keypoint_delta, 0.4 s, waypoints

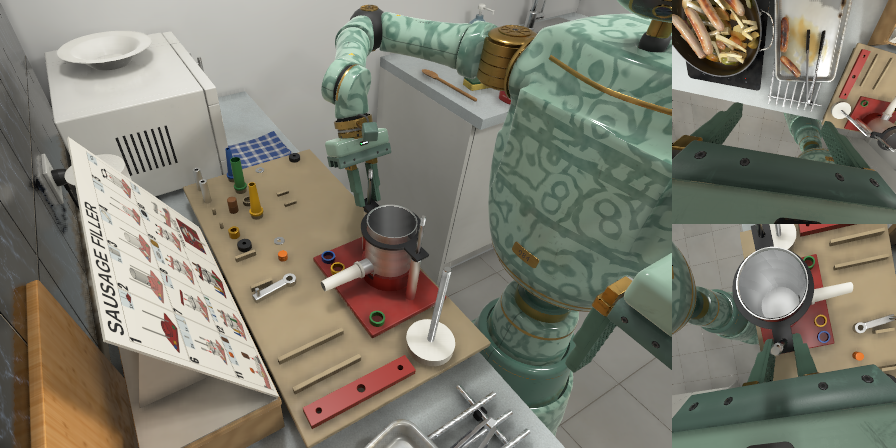R 56 523 654, 19 91 -38, -86 -3 -51, 25. L 226 318 138, 0 100 0, -48 0 87, 110. Base. Camera 730, -1 67 74, 100 1 0

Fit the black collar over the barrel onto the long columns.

R500510500479500488520501512 L500500500 B500500500
